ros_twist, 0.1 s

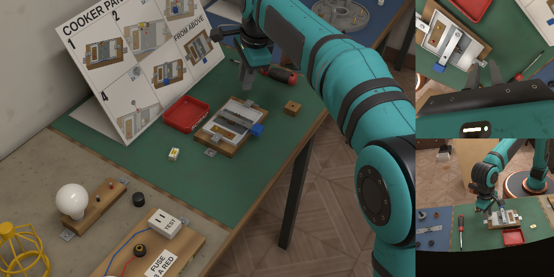R 449 -728 88, 12 -5 -99, 50 -86 10, 22. Camera 335 143 788, 16 -68 -72, -97 -23 0

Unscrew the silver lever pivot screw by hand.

twist: {linear: {x: 0.072, y: 0.113, z: -0.017}, angular: {x: 0.17, y: 0.13, z: -1.86}}
gripper: {position: 0.022}
